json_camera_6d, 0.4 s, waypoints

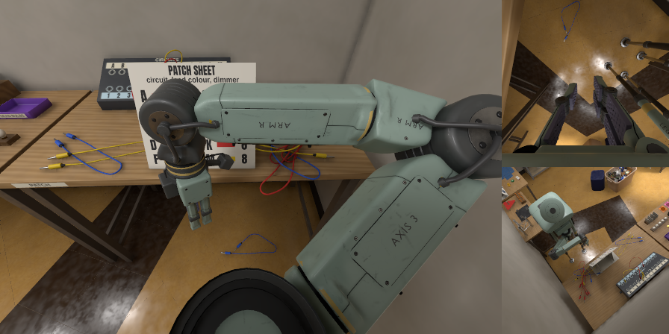R -119 103 428, -7 72 69, 53 62 -58, 28. Base. Head -2 47. Camera 1279, 0 -68 -73
{"arm": {"position": [-0.119, 0.103, 0.428], "rotation": [0.845, -0.326, 0.425, 0.530, 0.618, -0.581], "gripper": 0.028}, "base": [0.000, 0.000, 0.000], "head": [-0.034, 0.820]}

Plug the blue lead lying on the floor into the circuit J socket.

{"arm": {"position": [-0.119, 0.173, 0.503], "rotation": [0.844, -0.326, 0.425, 0.531, 0.618, -0.580], "gripper": 0.028}, "base": [0.000, 0.000, 0.000], "head": [-0.034, 0.820]}
